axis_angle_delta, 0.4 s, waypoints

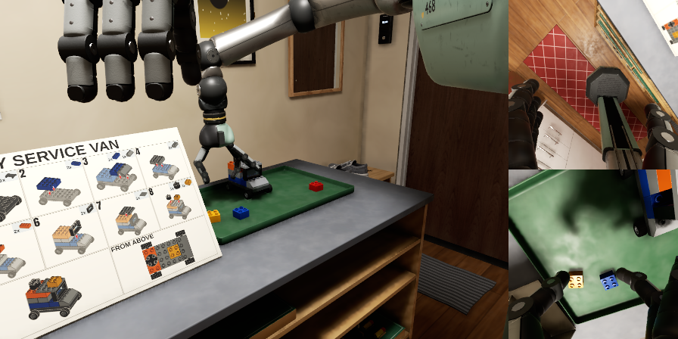R 536 -415 104, -2 -2 -100, -89 -45 3, 58, tips 0 -39 145, 23 100 132, 0 36 146, -23 102 129. L 437 205 394, 0 0 -100, 0 -100 0, 126, tips 0 76 145, 23 -74 147, 0 -74 147, -23 -74 147. Base. Camera 339 475 397, 11 -95 -29, -99 -10 -4

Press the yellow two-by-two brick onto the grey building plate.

right position: 0.9 6.8 -3.9; rotation: 0.25 -0.17 -0.95 1.7; gripper: 5.8; thumb: 0.0 0.0 0.0; index: 0.0 0.3 -0.2; middle: 0.0 0.0 0.0; ring: 0.0 0.0 0.0
left position: 0.0 0.0 0.0; rotation: -0.69 0.49 0.53 0.1
base: 0.0 0.0 0.0
